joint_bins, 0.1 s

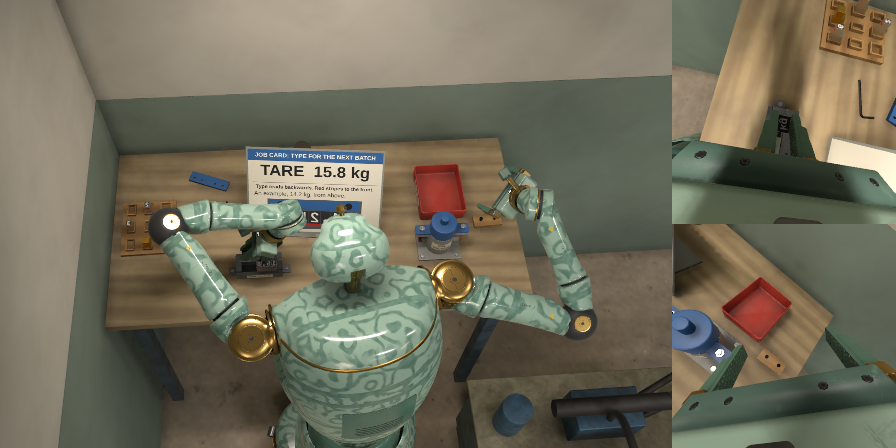R joints 117 127 -72 135 -100 83 -57, 352 -471 196, 71 9 -70, 51 -75 42, 110. L joints 129 28 -107 130 -129 135 124, 395 199 100, 12 55 -83, 98 -21 0, 16. Torso joints 210. Base. Camera -527 264 1841, 47 -16 -87, -28 -96 2

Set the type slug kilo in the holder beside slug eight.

128 128 128 128 128 128 128 255 127 127 128 129 128 128 130 19 128 128 128 128
